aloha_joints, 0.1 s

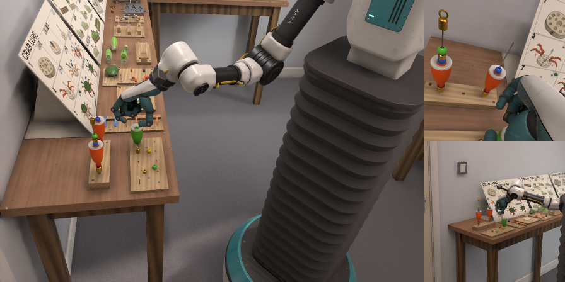R joints 10 17 96 -8 -75 65, 500 -394 109, 23 14 -96, 53 -85 0, 18, tips 17 24 107, 17 71 108, 6 43 74, -10 40 66, -21 39 60. Torso joints 449. Base. Camera 949 247 691, -61 -49 -62, -68 72 10
[0.173, 0.303, 1.669, -0.141, -1.301, 1.137, 0.19, 0.017, 0.024, 0.107, 0.017, 0.071, 0.108, 0.006, 0.043, 0.074, -0.010, 0.040, 0.066, -0.021, 0.039, 0.060, 0.449, 0.000, 0.000, 0.000]

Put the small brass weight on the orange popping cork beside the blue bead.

[0.181, 0.160, 1.564, -0.312, -1.226, 1.196, 0.18, 0.017, 0.023, 0.106, 0.017, 0.067, 0.108, 0.006, 0.044, 0.074, -0.010, 0.040, 0.065, -0.021, 0.039, 0.060, 0.449, 0.000, 0.000, 0.000]
